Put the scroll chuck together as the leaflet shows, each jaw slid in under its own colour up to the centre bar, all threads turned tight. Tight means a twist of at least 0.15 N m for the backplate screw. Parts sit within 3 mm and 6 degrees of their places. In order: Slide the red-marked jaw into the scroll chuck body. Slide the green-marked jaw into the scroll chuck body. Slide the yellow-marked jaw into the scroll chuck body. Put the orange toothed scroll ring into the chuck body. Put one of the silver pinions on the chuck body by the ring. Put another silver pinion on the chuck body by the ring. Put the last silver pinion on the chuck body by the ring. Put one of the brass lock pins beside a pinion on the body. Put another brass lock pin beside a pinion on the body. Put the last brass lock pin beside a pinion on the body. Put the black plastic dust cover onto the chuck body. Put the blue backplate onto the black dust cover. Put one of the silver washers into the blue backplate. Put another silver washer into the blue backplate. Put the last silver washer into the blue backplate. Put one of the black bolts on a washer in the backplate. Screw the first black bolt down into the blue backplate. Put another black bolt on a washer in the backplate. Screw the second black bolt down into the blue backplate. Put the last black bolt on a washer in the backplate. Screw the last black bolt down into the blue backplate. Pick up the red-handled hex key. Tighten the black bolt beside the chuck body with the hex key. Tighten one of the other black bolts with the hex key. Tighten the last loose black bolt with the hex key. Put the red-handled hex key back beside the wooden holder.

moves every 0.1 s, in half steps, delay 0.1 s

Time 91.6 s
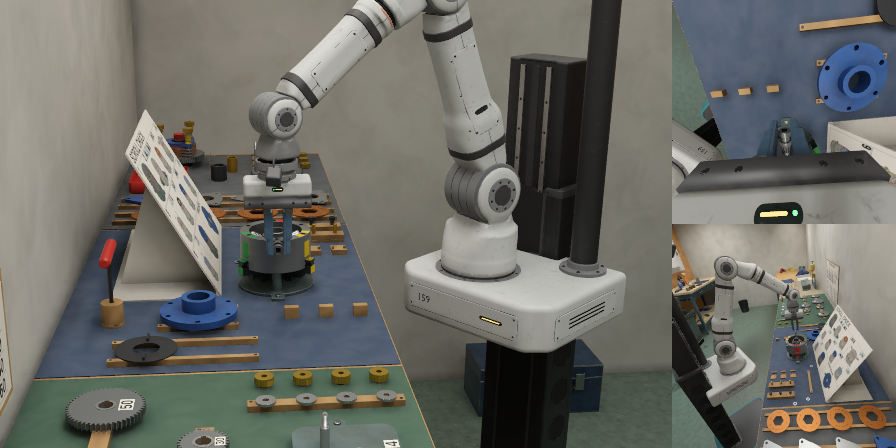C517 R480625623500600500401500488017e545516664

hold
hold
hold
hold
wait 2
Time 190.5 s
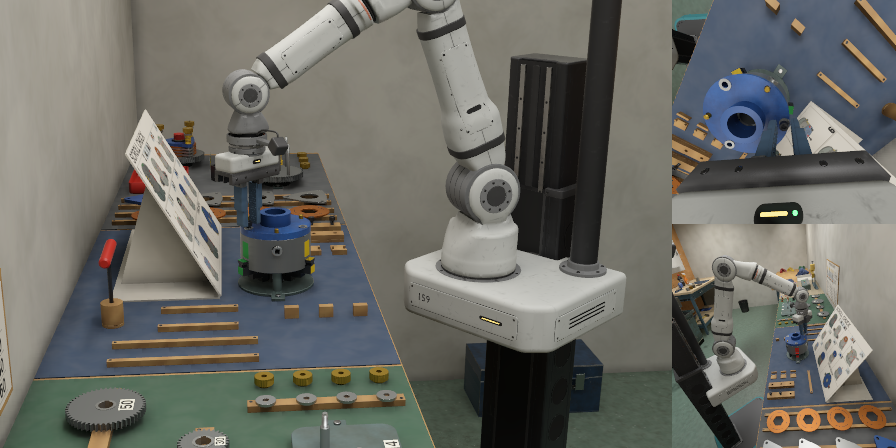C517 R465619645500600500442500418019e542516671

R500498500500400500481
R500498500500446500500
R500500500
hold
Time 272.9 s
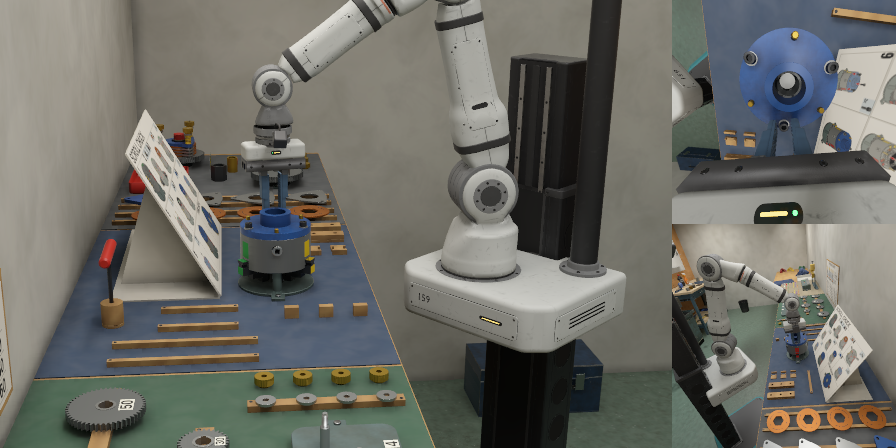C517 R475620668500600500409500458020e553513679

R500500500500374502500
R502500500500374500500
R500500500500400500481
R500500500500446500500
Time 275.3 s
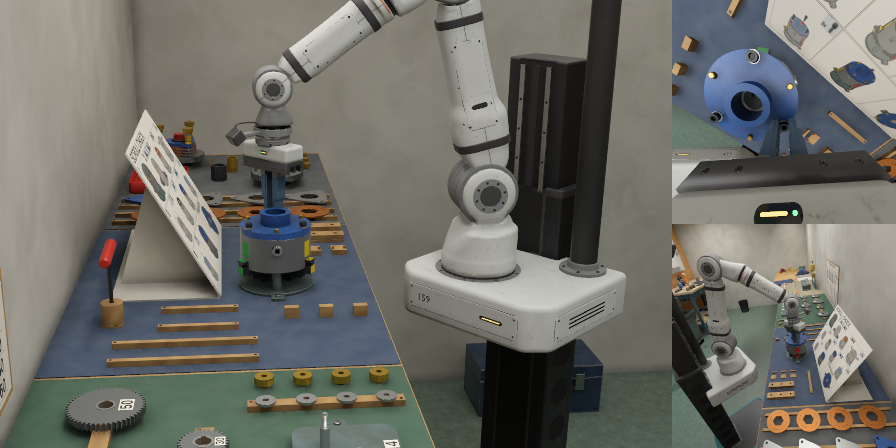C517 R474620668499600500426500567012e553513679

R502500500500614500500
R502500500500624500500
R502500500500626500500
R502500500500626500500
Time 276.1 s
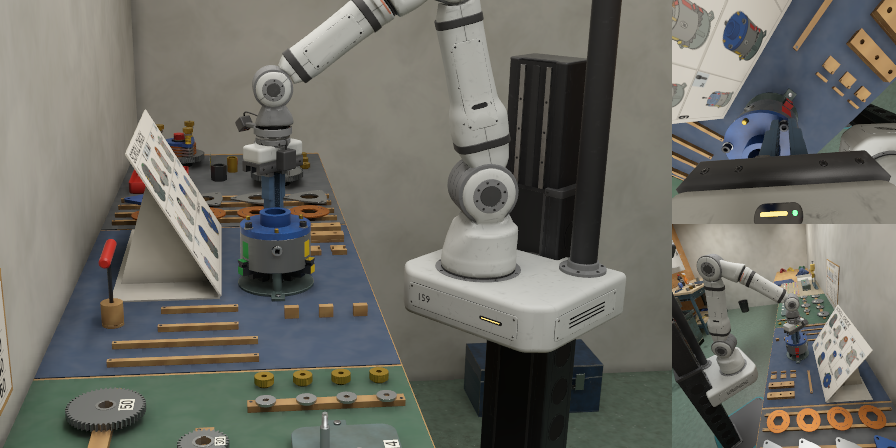C517 R474620668499600500581501559012e553513679

R502500498500626500500
R502500498500628500500
R500500498500628500500
R500500498498626500500
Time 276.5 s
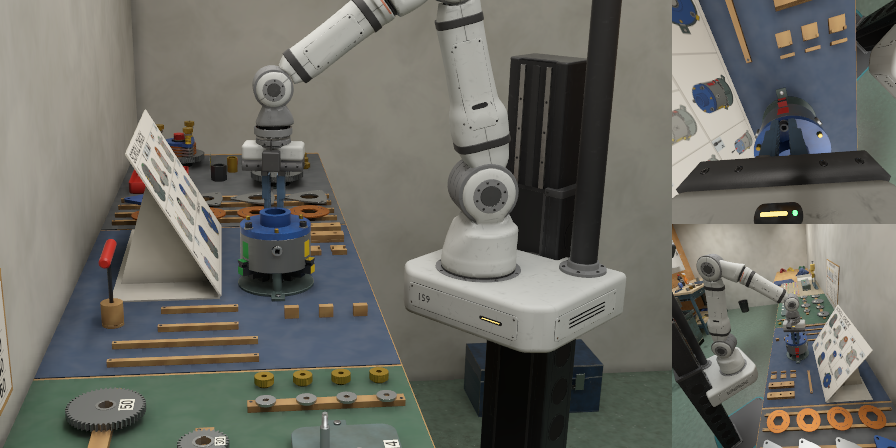C517 R474620668499600500597501475012e553513679

R500500498498626500500
R500500498500626500500
R500500498500600500500
R500500498500552500500
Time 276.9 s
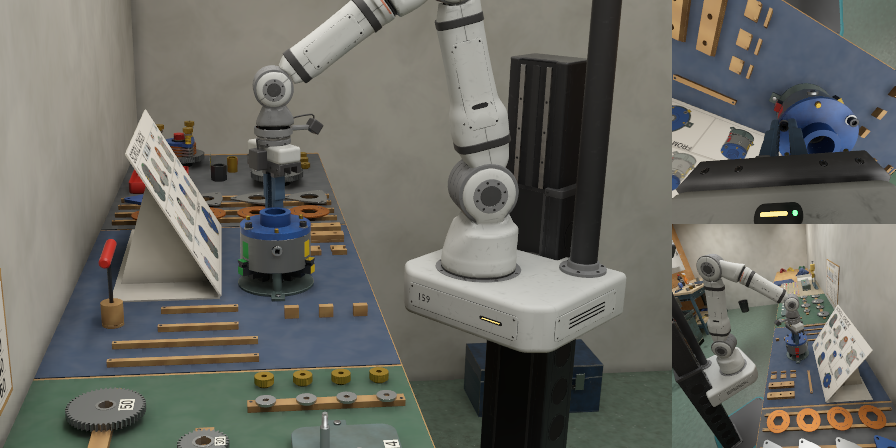C517 R475620668500600500553500415012e553513679

R500500498500516500500
hold
hold
R500500498500498500510
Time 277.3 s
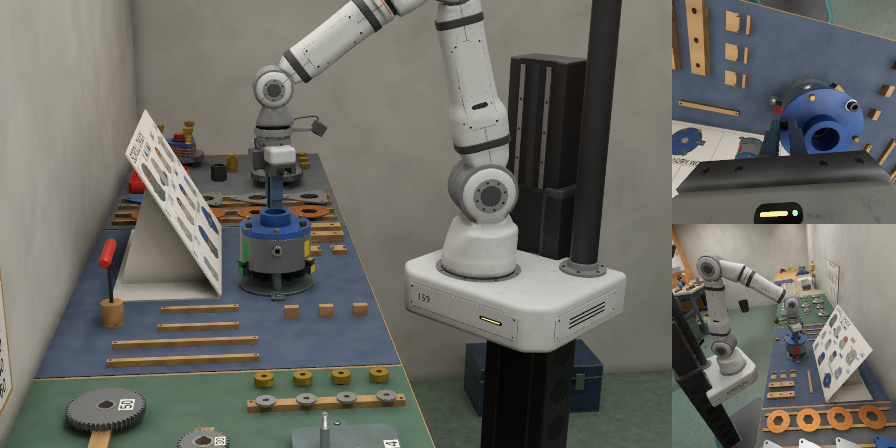C517 R475620668499600500541500409012e553513679

R500500498500498500508
hold
hold
R500498502
R500488500
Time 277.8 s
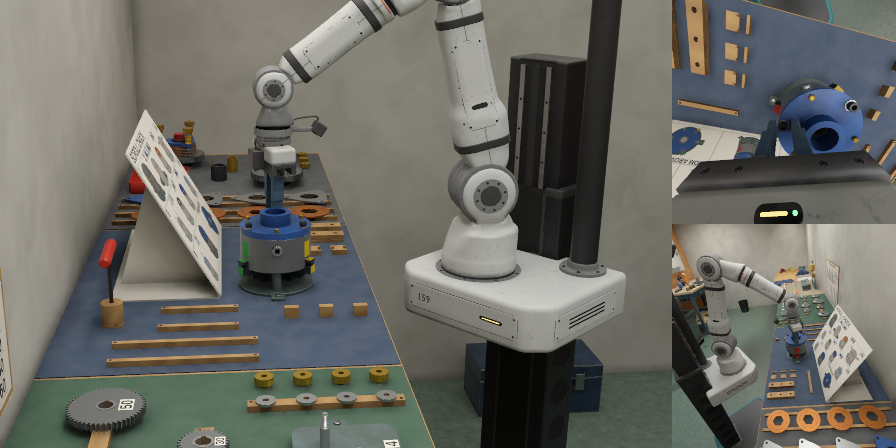C517 R475620668499600500541500409020e553513679

R500476500
R496466498500496500500
R493462493500490500500
R480464479498474500500
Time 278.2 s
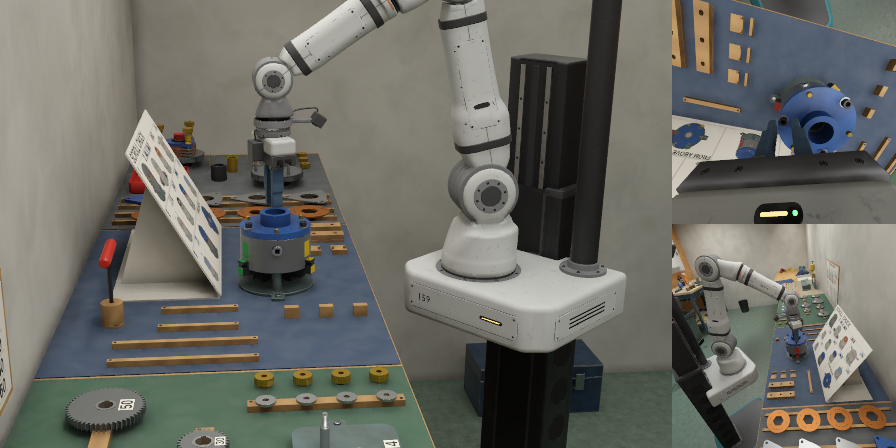C517 R474615667499600500543500410020e555513679

R470466466498458500540
R454464452500438500540
R441458438500424500540
R430454427500410500540
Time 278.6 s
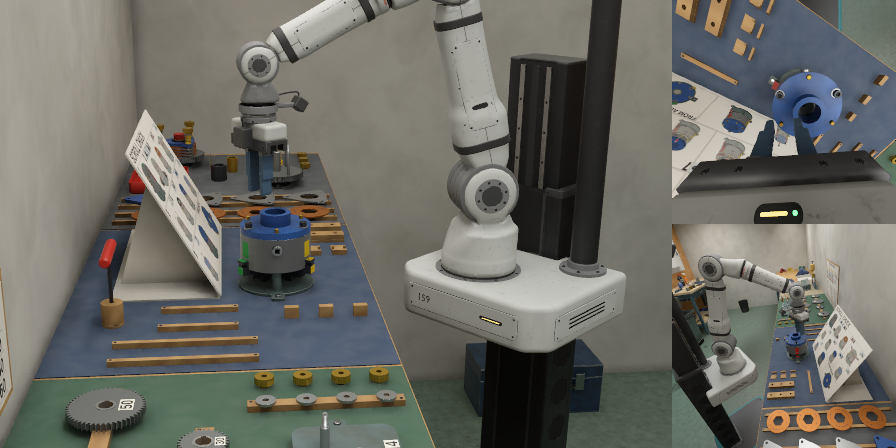C517 R467607660499600500571500429032e552513677

R423452418500402500540
R420456414500396500540
R418460411500396500540
R416464411498396500540
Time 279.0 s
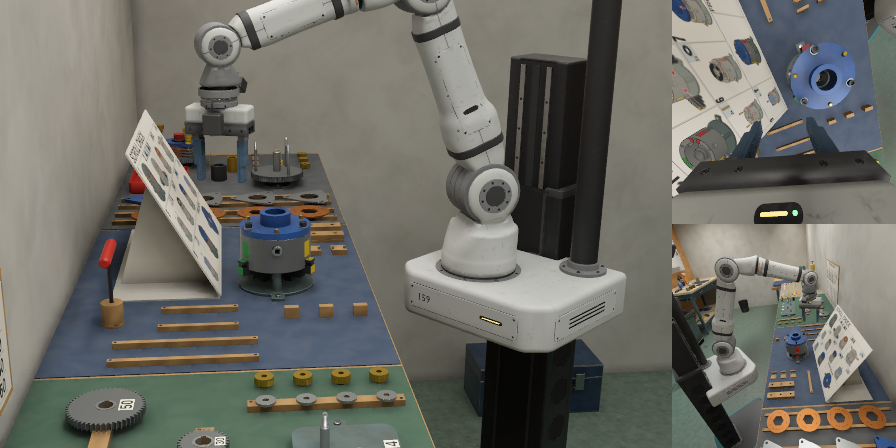C517 R452598644500600500600500490068e539517671

R416468411498396500538
R414476411498396500500
R414484411500396500500
R416496411500398502500
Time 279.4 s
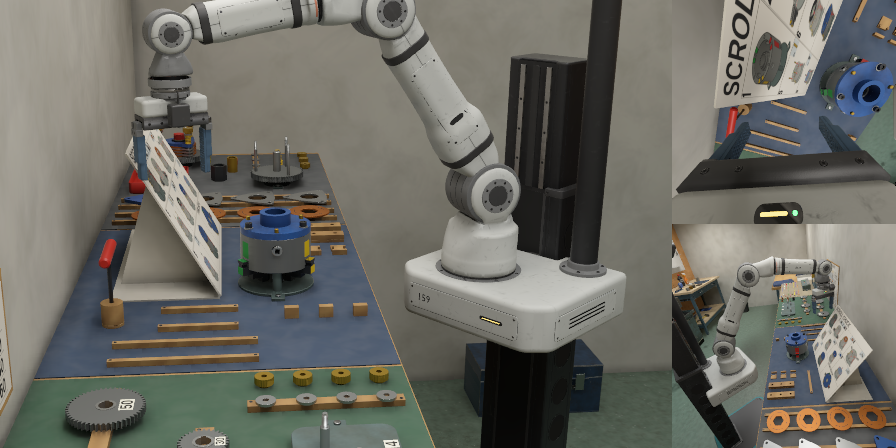C517 R434592626501600500581499559104e522527661

R420510414498400502500
R430530427498408502500
R443546441498420500500
R459560457500434500500
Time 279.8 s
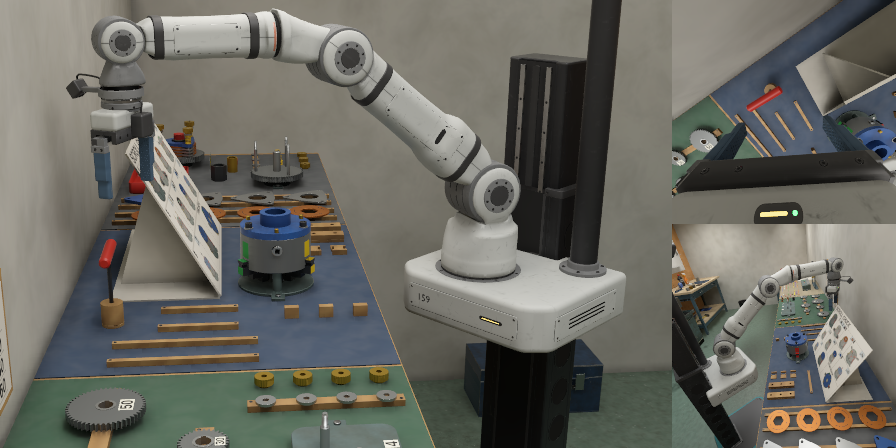C517 R419595609500600500526500596110e504545650

R469568470500448502500
R480566481500462502500
R489556489498474500500
R495540493498484500500
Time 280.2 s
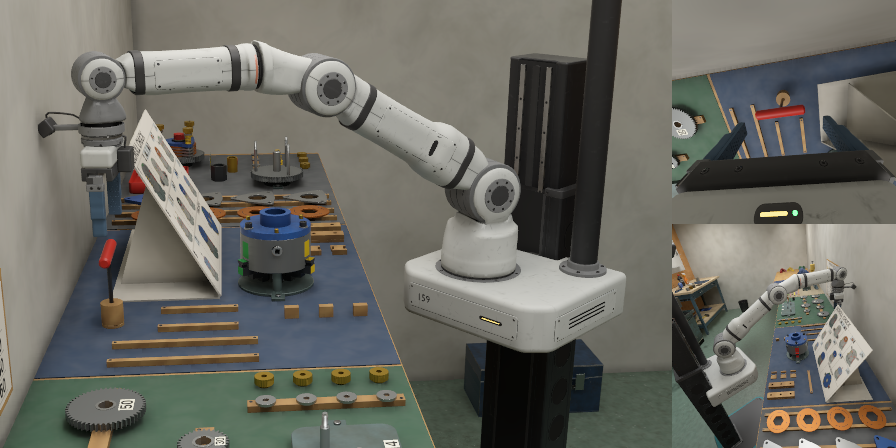C517 R414608604500600500492500600110e497557644

R497526496500492500500
R498510498500496500500
hold
R500500502
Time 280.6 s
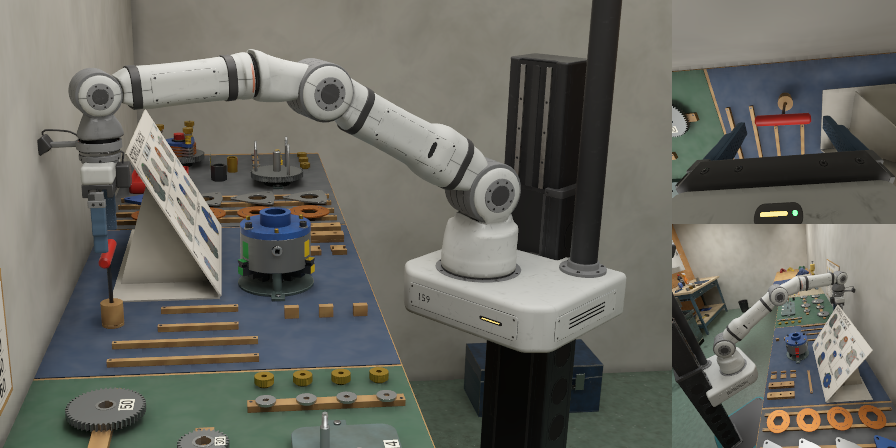C517 R413612603500600500486500599110e496559644

hold
hold
hold
hold
R502506498504500502494
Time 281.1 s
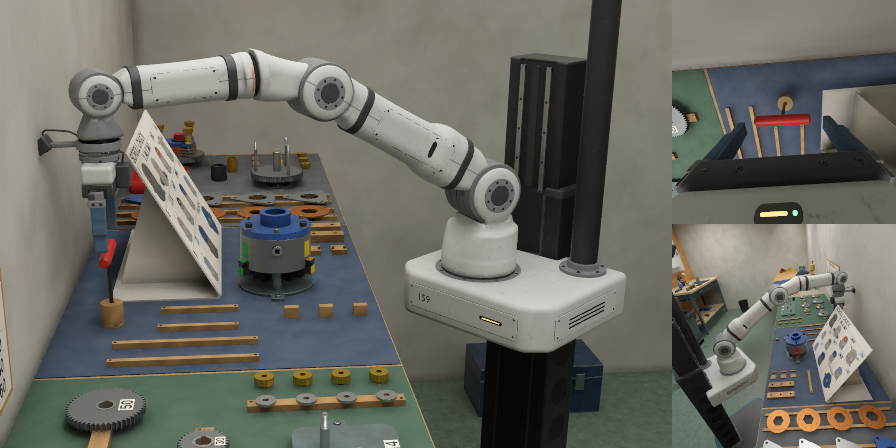C517 R413612603500600500487500599110e496559644

R502514496506502503500
R504526497506502501500
R502534500506502501500
R502530502
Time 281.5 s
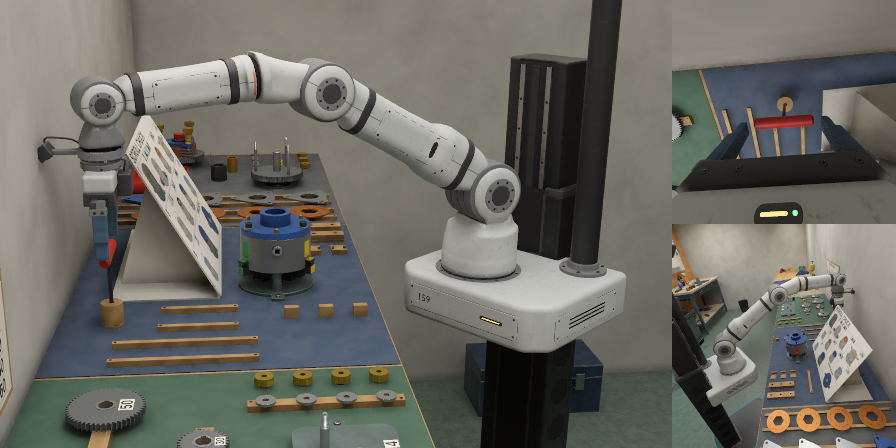C517 R413617602499600504488496599104e496559642

R500518500
R500508500
hold
hold
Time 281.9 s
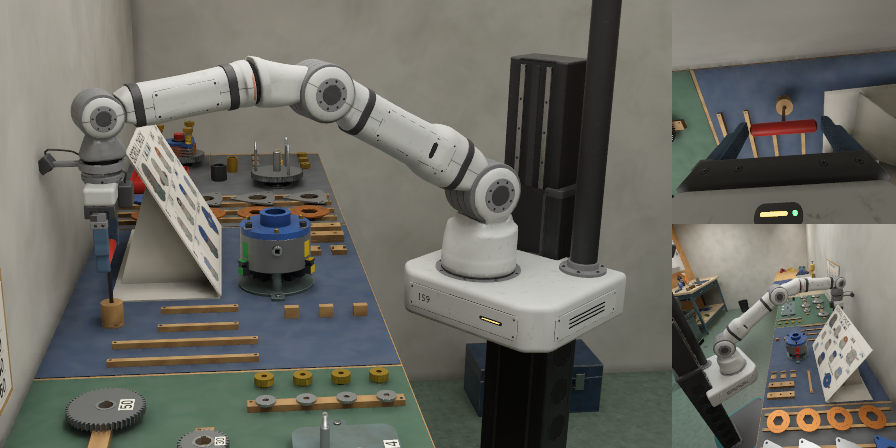C517 R413620602499600504488496599104e496559642

R502498500500500500460
R500498502500500500460
R500500500500500500460
R500500500500500500460
R500500500500500500460
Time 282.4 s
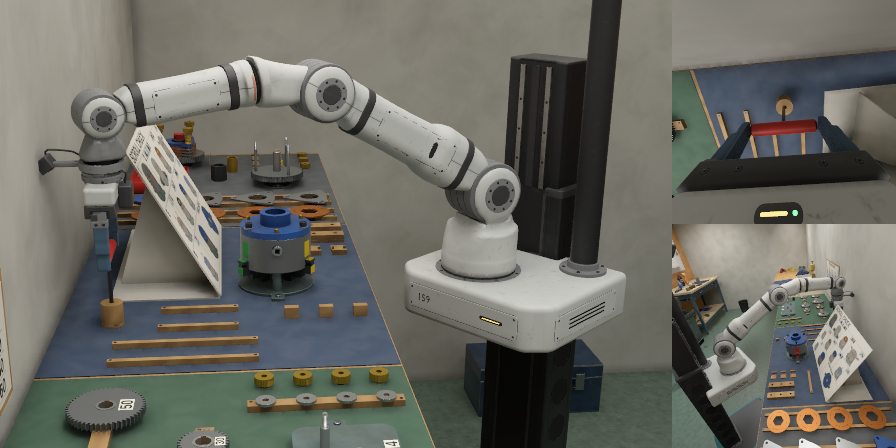C517 R413620602499600504488496599092e496559642

R500500500500500500490
R500500500500500500490
R500500500500500500490
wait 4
R500488500
R500474500
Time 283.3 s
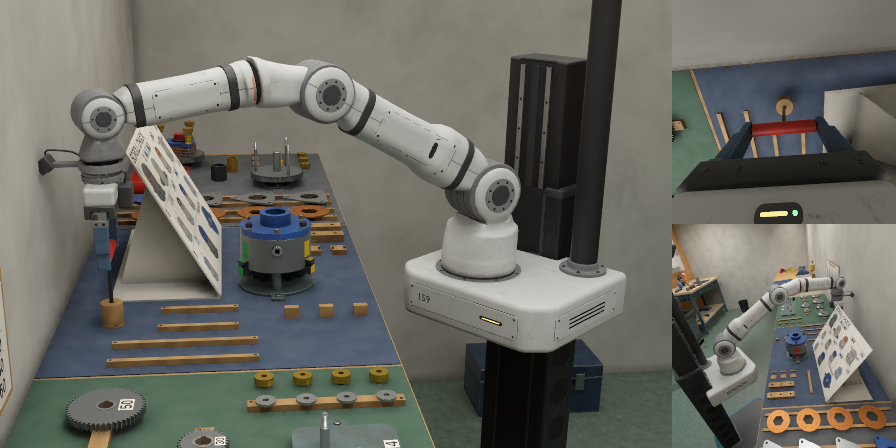C517 R413620602499600504488495599089e496560642

R502452500
R504440500498498500500
R509438507498492500500
R516442516500484500500
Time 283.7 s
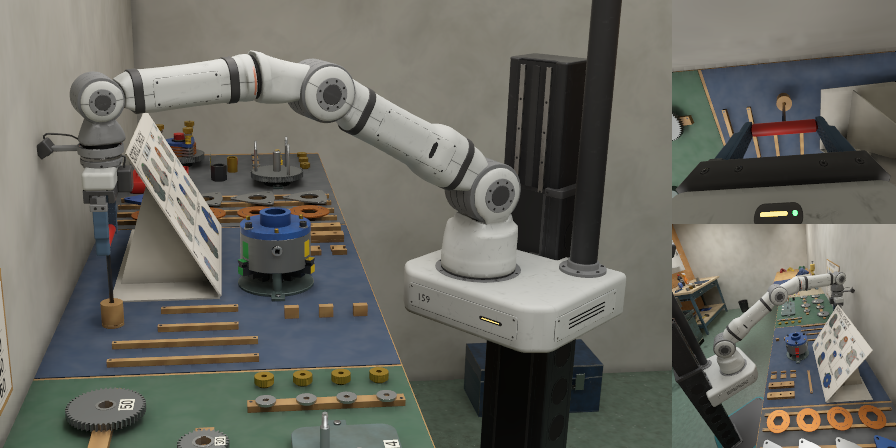C517 R414612602499600504487496599089e497559642

R527432529500472500500
R537420541500462500500
R548408552498452498500
R557404559498448498500
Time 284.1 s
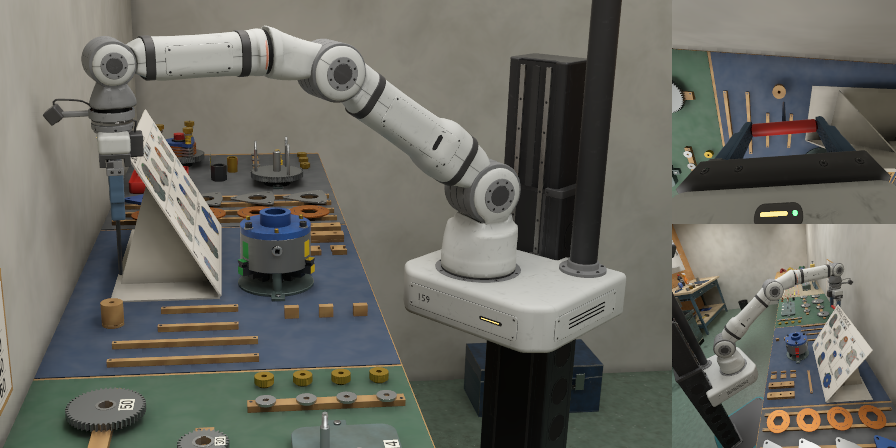C517 R420596609498600503466496594089e505545649

R563408564498446498500
R566414571500446500500
R571424577500446500500
R575436580500446498500
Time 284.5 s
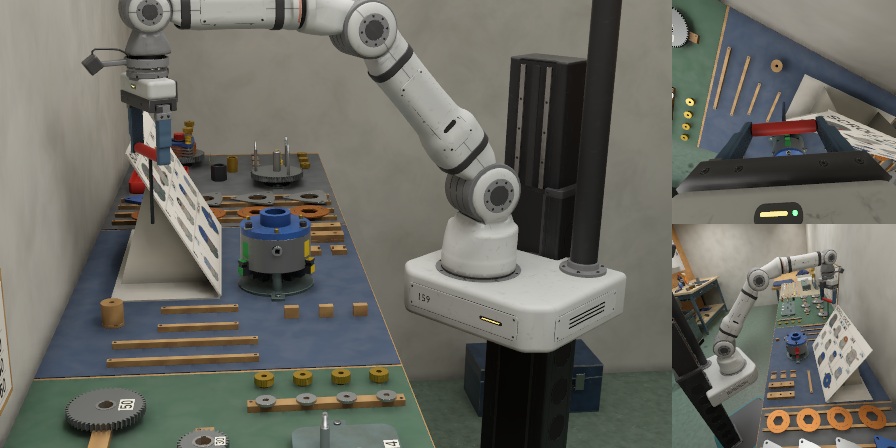C517 R431580620498600501437497578089e516532656

R580454586500446498500
R584474589500446498500
R587498593500446498500
R585516591500448498500
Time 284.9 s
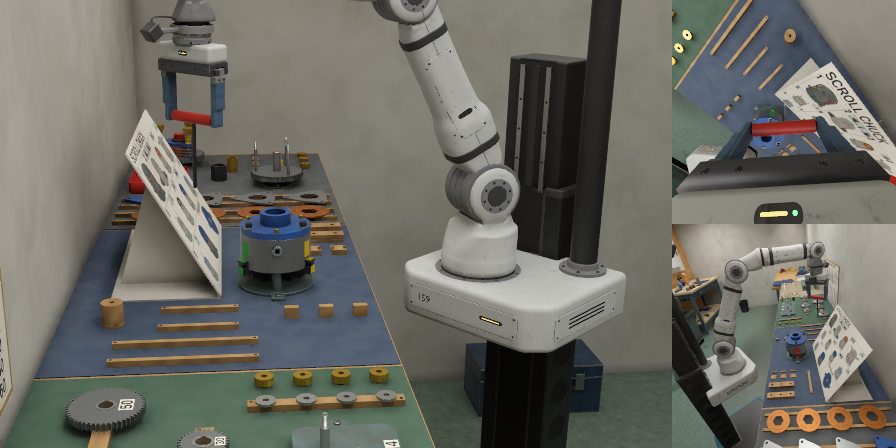C517 R447571637498600500413498549089e535519668

R580534584500450498500
R573544578500452500500
R564548568500460500500
R555548559500470498500
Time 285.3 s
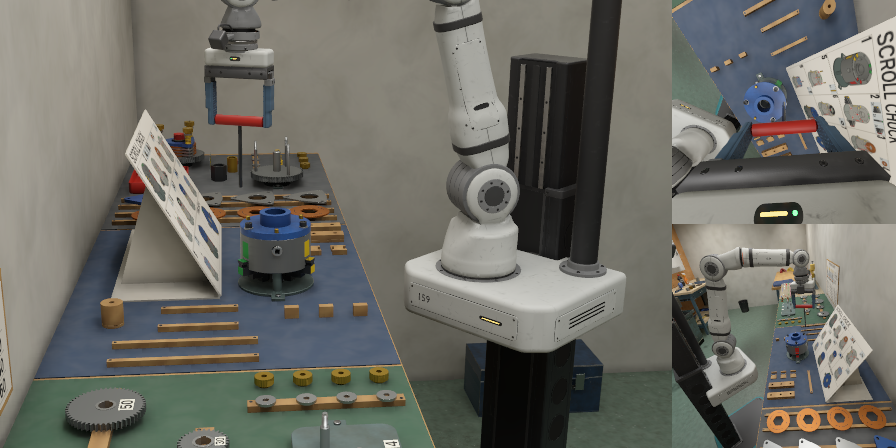C517 R463577654498600499401498515089e554513677

R545546546500480498500
R534538536502486500500
R523526525502490500500
R514516516500494500500
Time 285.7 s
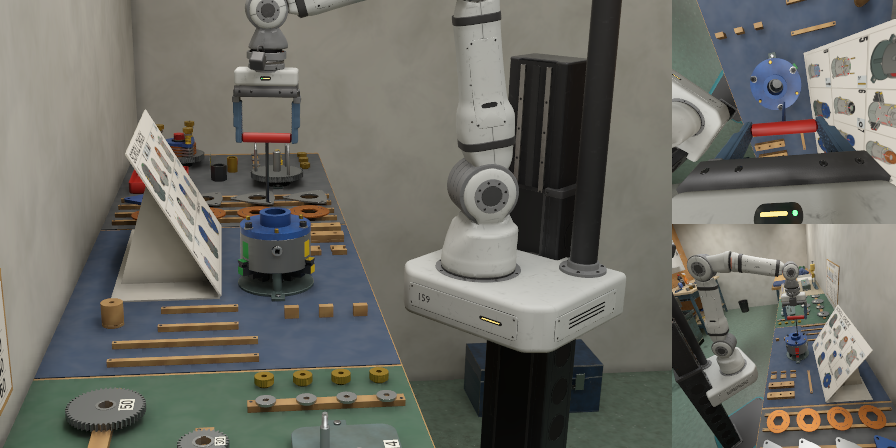C517 R473586664499600499400499498089e563511680

R507508507
hold
R500498500
hold
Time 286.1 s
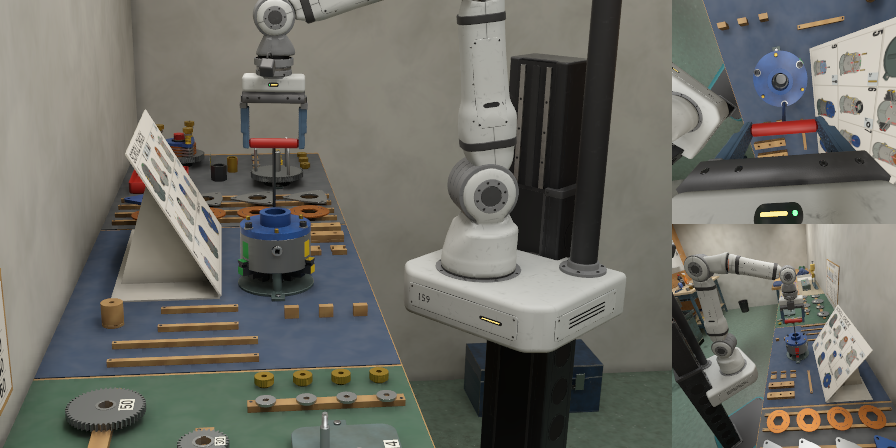C517 R475589666499600499400499496089e565511680

hold
hold
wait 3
R500500500500496500500
R500500502500488500500
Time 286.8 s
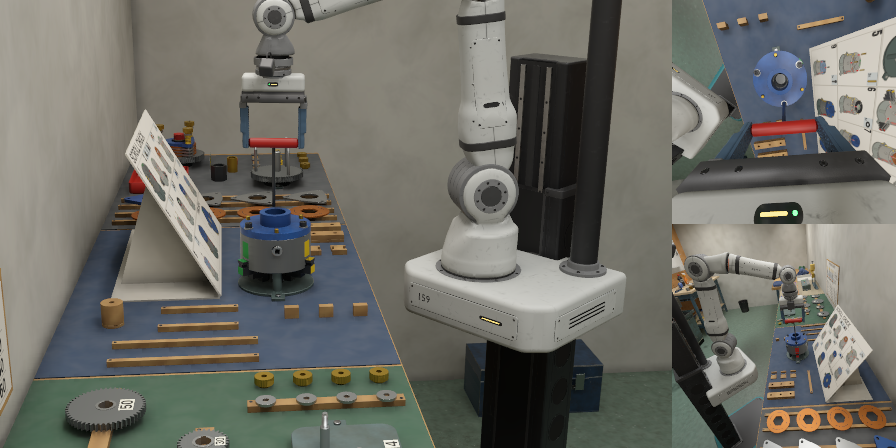C517 R475589666499600499400499496089e565511680

R500502504500476500500
R499504506500462500500
R499504506502456498500
R499504506502458500500
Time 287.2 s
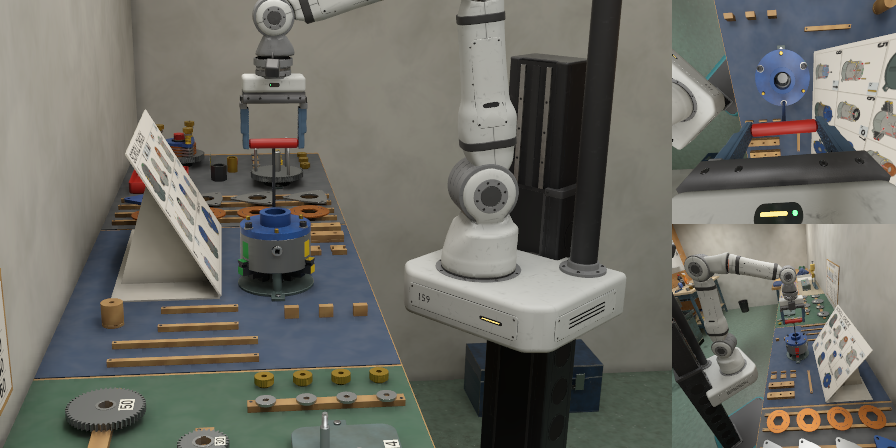C517 R475589667499600499403499476089e565511680

R498504504500466500500
R500504504500478500500
R500506502500488500500
R500508500
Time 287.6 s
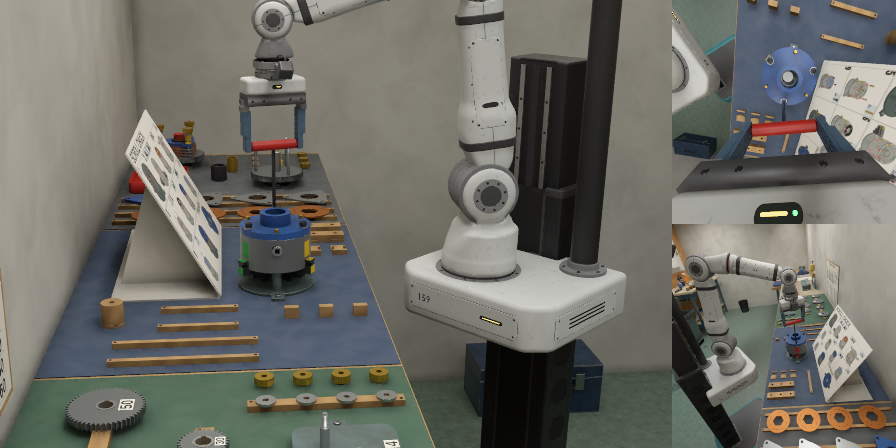C517 R475590668499600500410499457089e564511680

R500508500
R500508500
R500506500
R500500500
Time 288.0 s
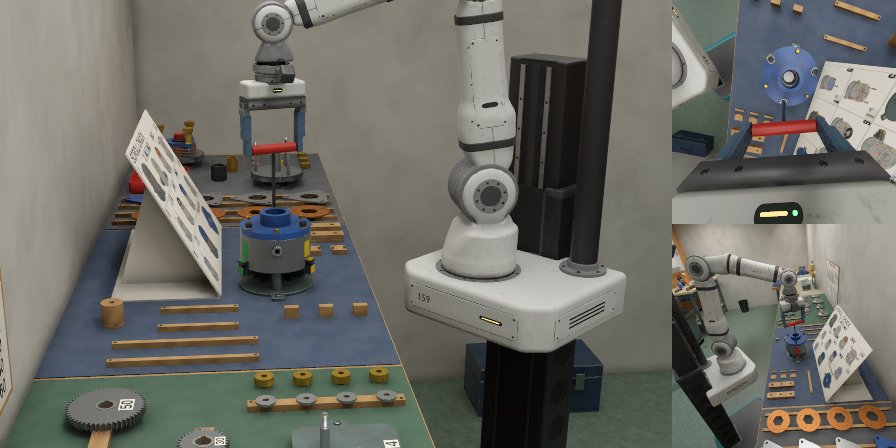C517 R475592668499600500411499455089e564511680

hold
hold
hold
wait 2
R500500500500542500500
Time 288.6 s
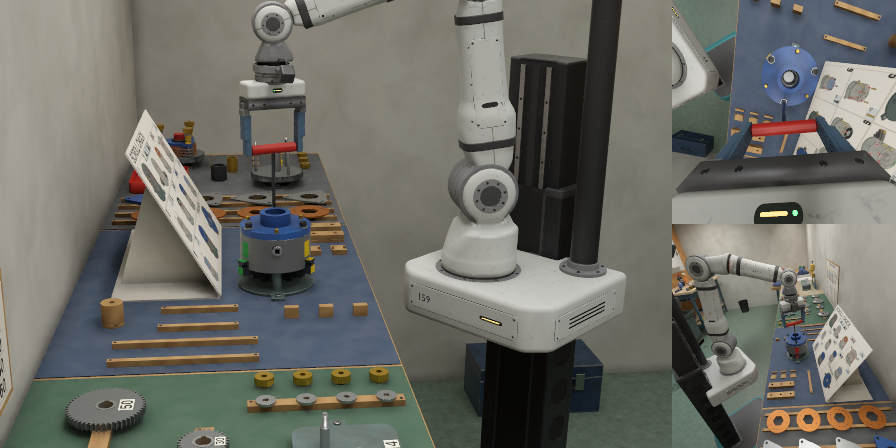C517 R475592668499600500411499455089e564511680

R500500500500584500500
R500500500500606500500
R500500500500608500500
R500500500500608500500
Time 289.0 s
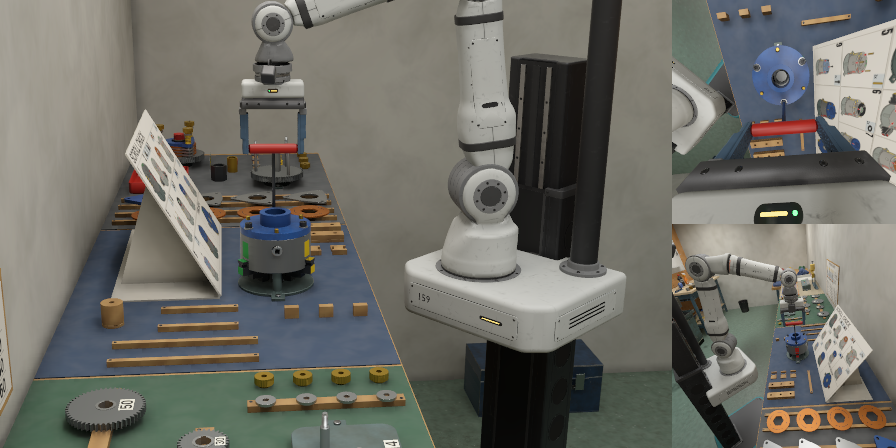C517 R475592668499600500400499500089e564511680

R500500500500608500500
R500500500500608500500
R500498500500608500500
R500498500500608500500
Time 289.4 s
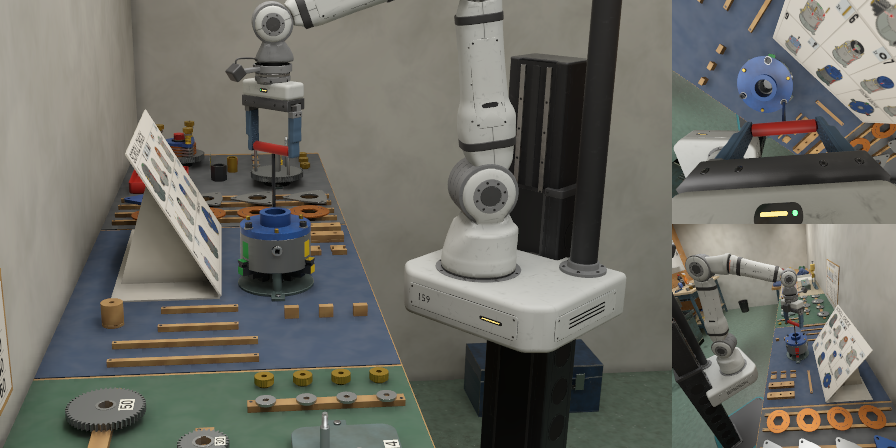C517 R475592668499600500434500575089e564511680

R500498500500606500500
R500498500500586500500
R500498500500564500500
R500498500500552500500
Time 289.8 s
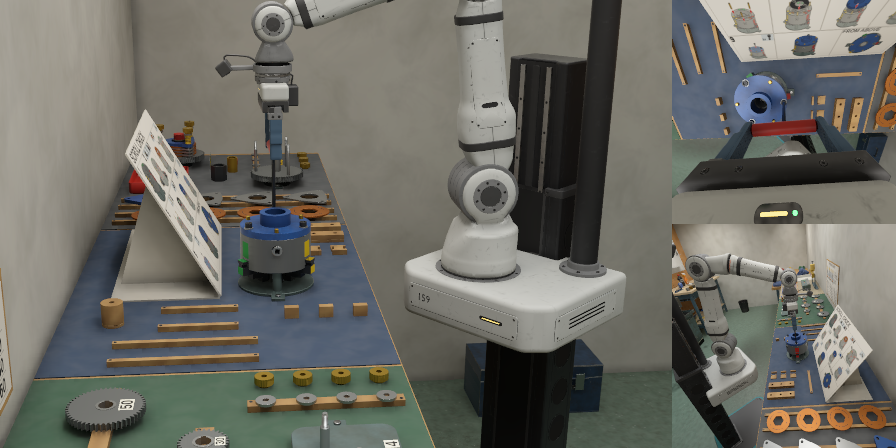C517 R475592668499600500489500599089e564511680

R500498500500550500500
R500498500500550500500
R500498500500550500500
R500498500500550500500
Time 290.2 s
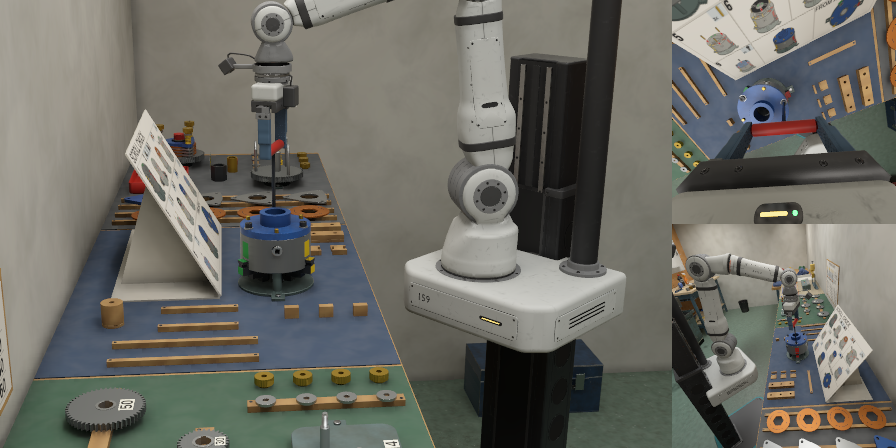C517 R475592668500600500525500597089e564511680

R500498500500550500500
R500498500500550500500
R500498500500548500500
R500500500500490500500
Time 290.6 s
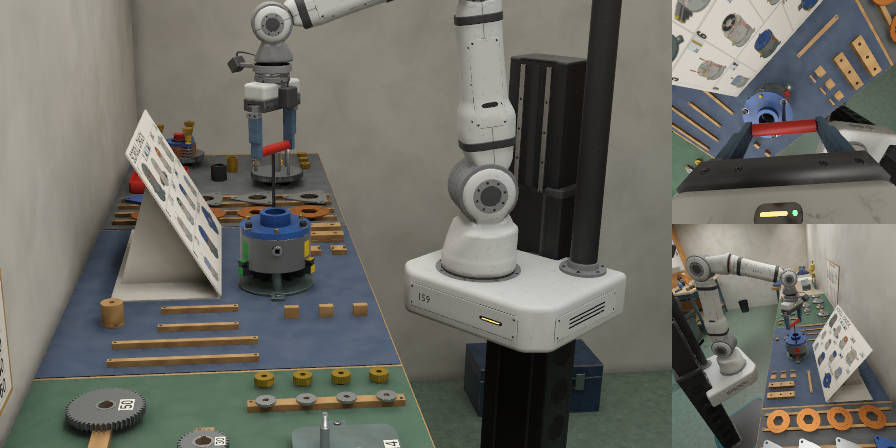C517 R475592668500600500559500581089e564511680

hold
hold
hold
hold
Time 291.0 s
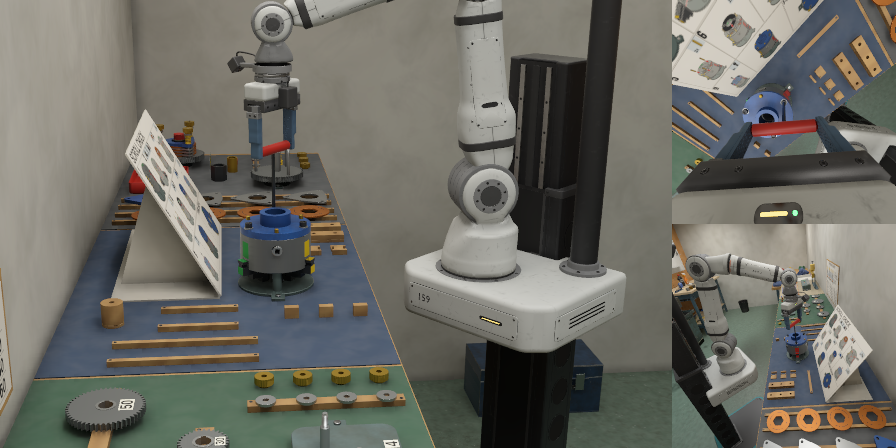C517 R475592668500600500552500585089e564511680

R500490500
R500482500500498500500
R499478496500486500500
R497478492500470500500
R494476485500446500500
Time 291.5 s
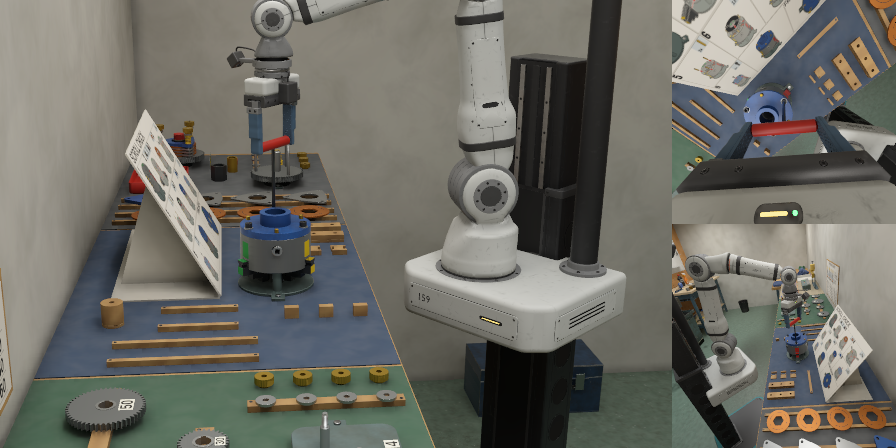C517 R475588667500600500546500589089e564511680

R492472481500428500500
R491470477500410500500
R488468470500400500500
R486470464500396500500
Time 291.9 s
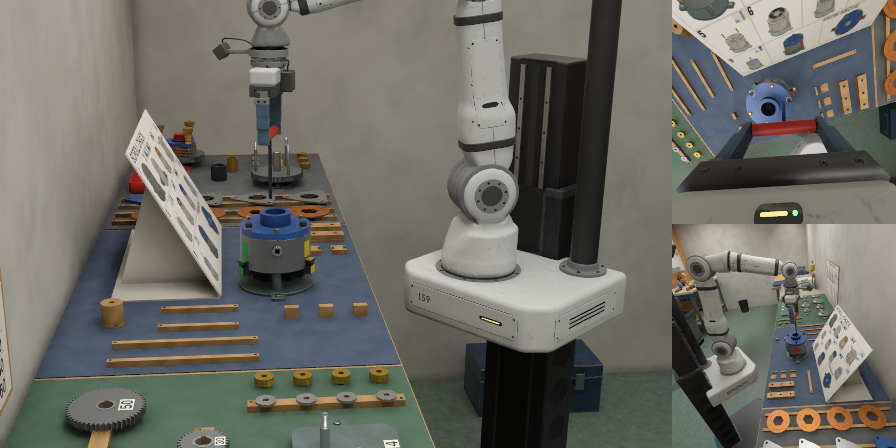C517 R473584664499600500504500600089e563511680

R485476462500394500500
R485490460500394500500
R483500458498394500500
R485512458498396500500
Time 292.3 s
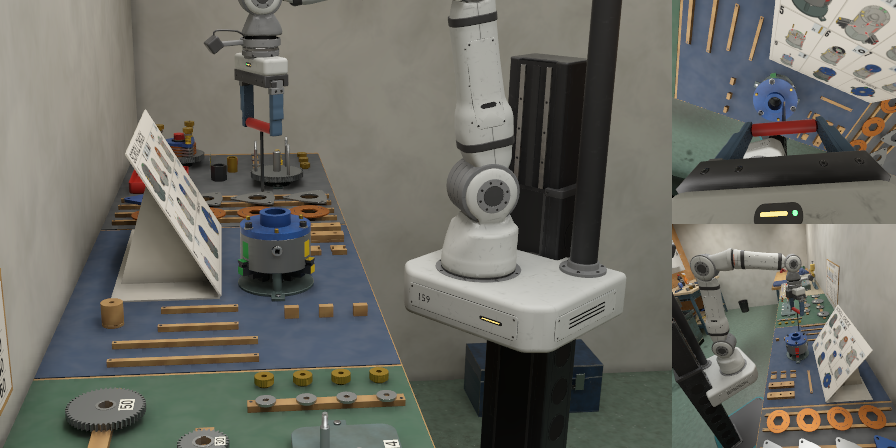C517 R470579655499600500429499570089e559512678

R487520462500398500500
R488526468500408500500
R489528472500422500500
R491528479498438500500
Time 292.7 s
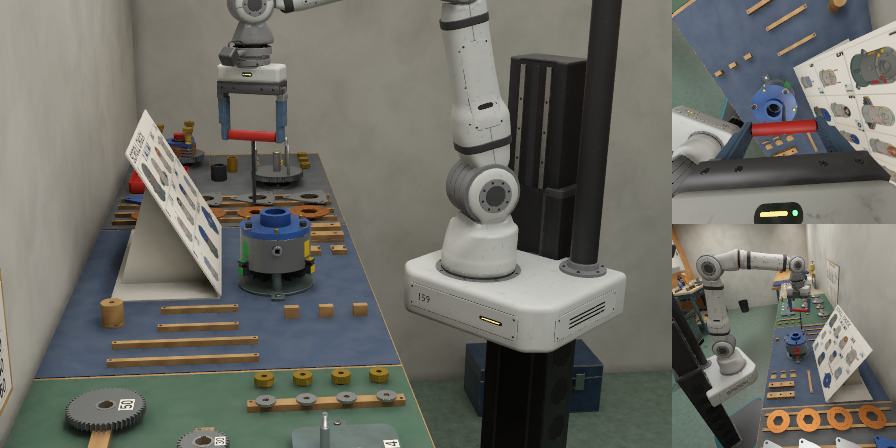C517 R467583649500600500401500517089e555513676

R494524483498452502500
R496518487500468502500
R497510492500480500500
hold
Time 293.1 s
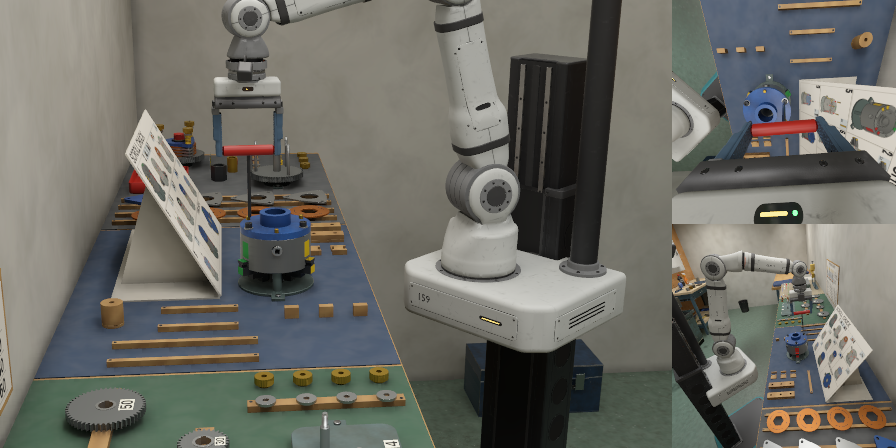C517 R466588645499600500402499481089e552513674

R500500500500498500500
hold
hold
R500500500
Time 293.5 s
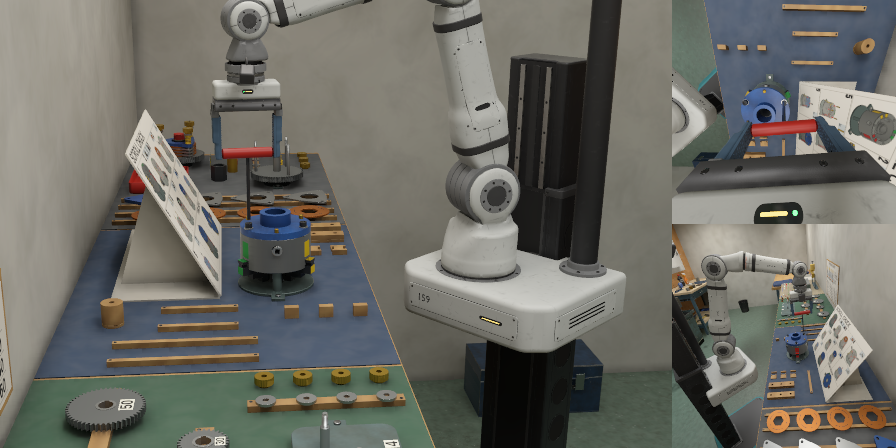C517 R465588645499600500403499477089e552513674

hold
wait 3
R500500502500496500500
R500502502500488500500
R500504504500480500500
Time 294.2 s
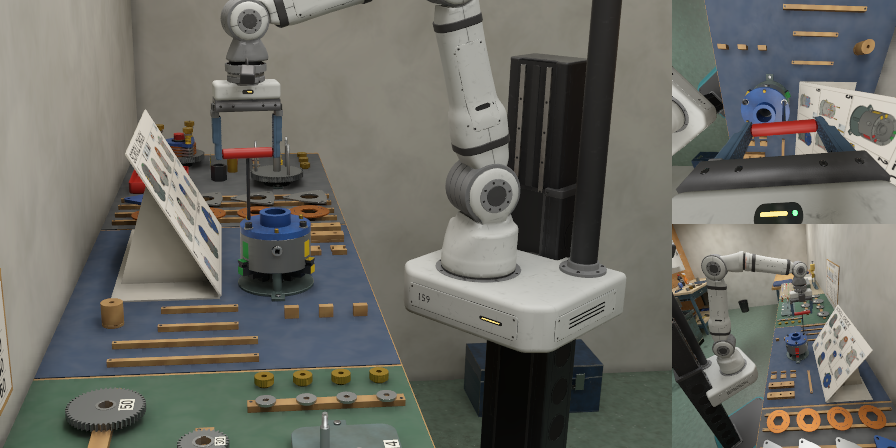C517 R465588645499600500403499475089e552513674

R499506506500472500500
R499506506500474500500
R500506504500480500500
R500508502500490500500
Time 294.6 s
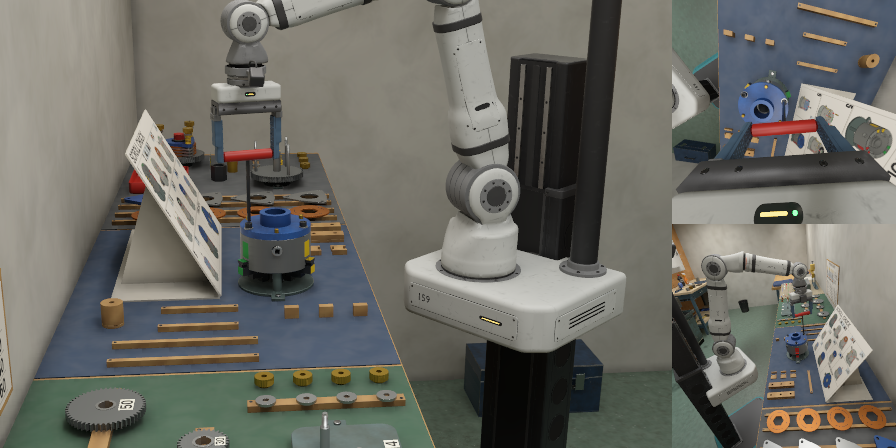C517 R465590646500600500409500459089e552513674

R500510502500496500500
R498510500
R500508500
R500506500
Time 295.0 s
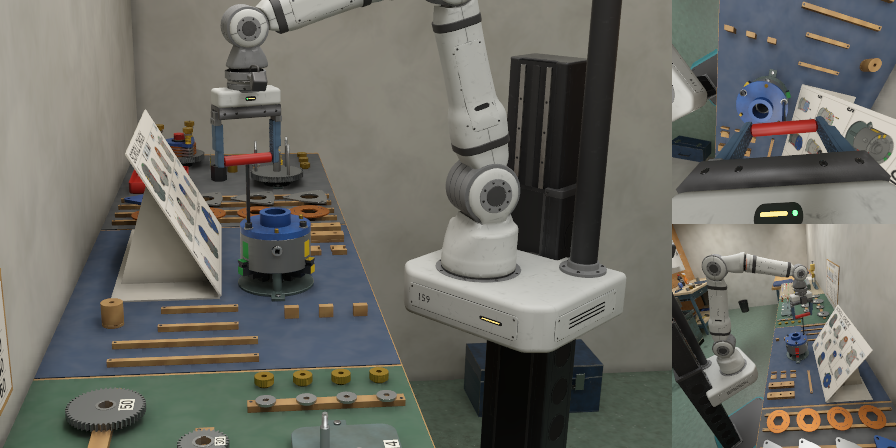C517 R465591646500600500410499456089e551513674

R500500500
hold
hold
hold
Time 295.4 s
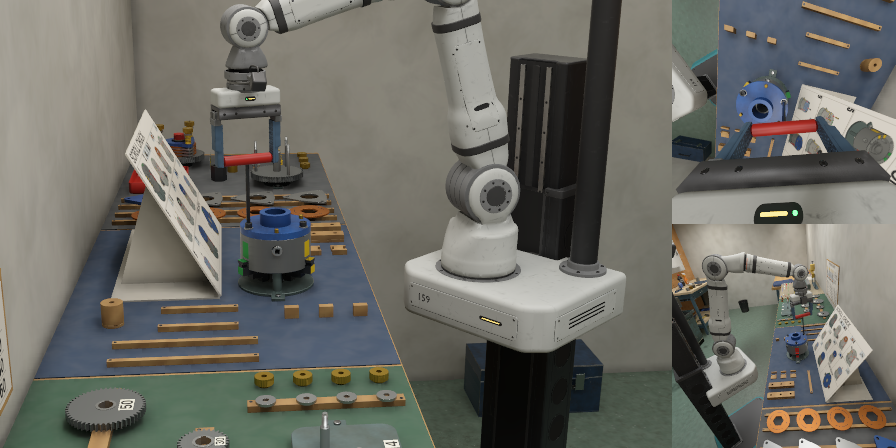C517 R465591646500600500410500456089e551514674

hold
hold
R500500500500542500500
R500500500500584500500
R500500500500606500500
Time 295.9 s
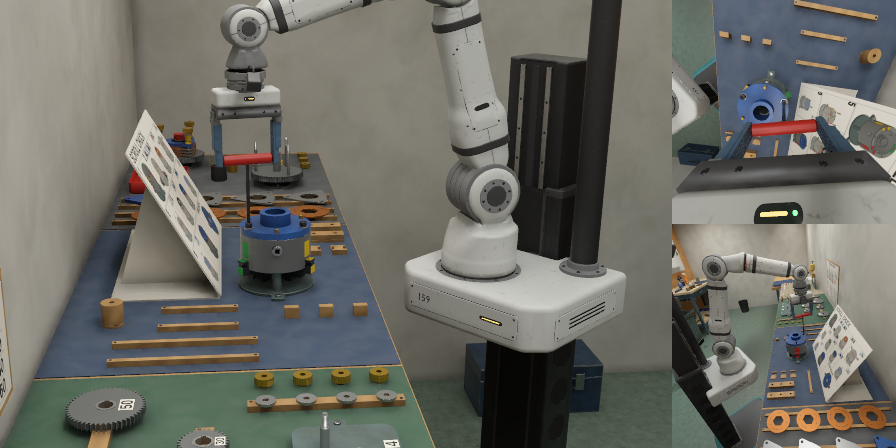C517 R465591646499600500404499474089e551514674

R500500500500606500500
R500500500500608500500
R500500500500608500500
R500500500500608500500
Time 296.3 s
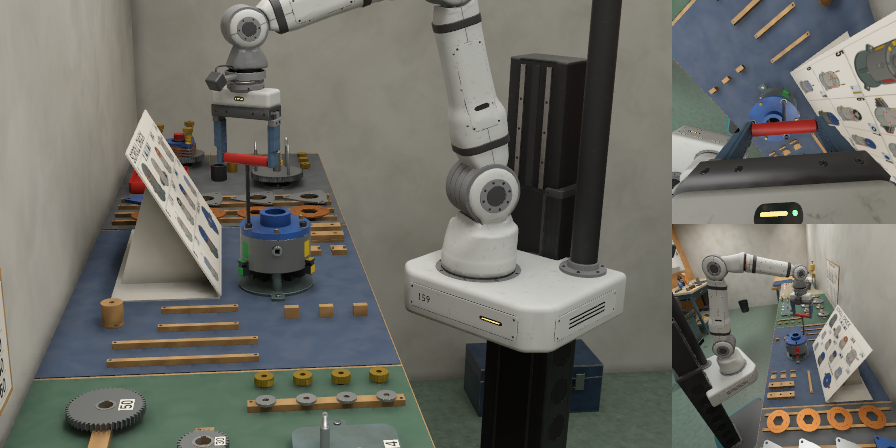C517 R465592646500600500411500546089e551514674

R500500500500608500500
R500498500500608500500
R500498500500604500500
R500498502500584500500
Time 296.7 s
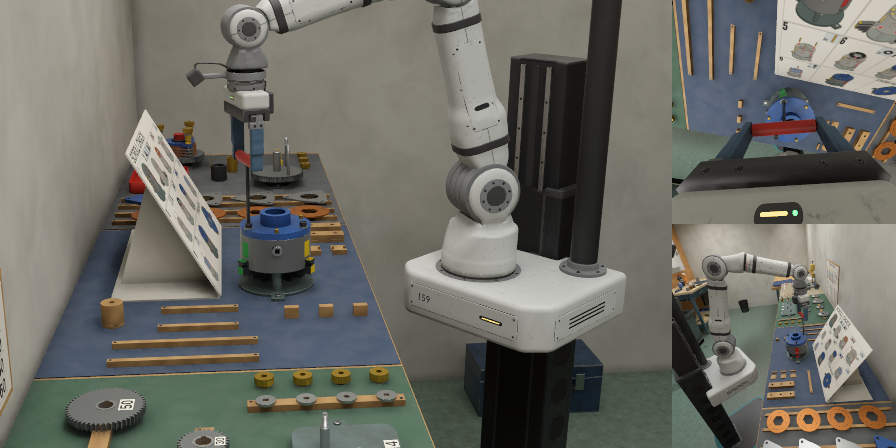C517 R465592646500600500467500594089e551514674

R500498502500564502500
R500498500500552502500
R500498500500550500500
R500498500500550500500
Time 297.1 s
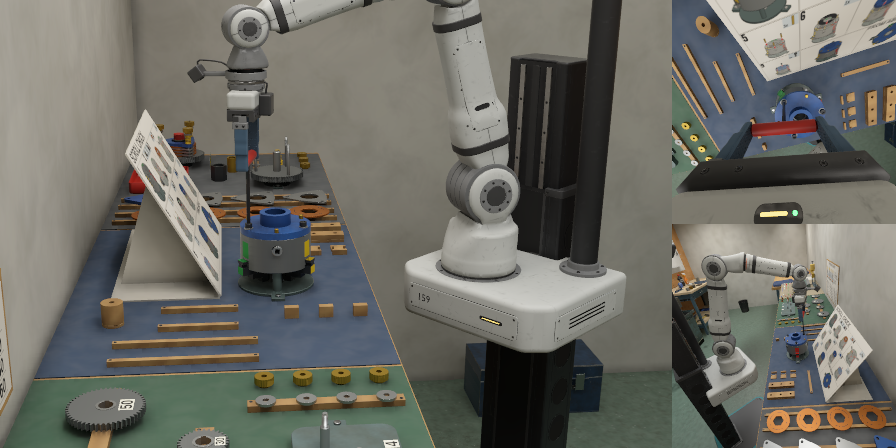C517 R465592646499600500512500599089e551513674

R500498500500550500500
R500498500500550500500
R500498500500548500500
R500498500500538500500
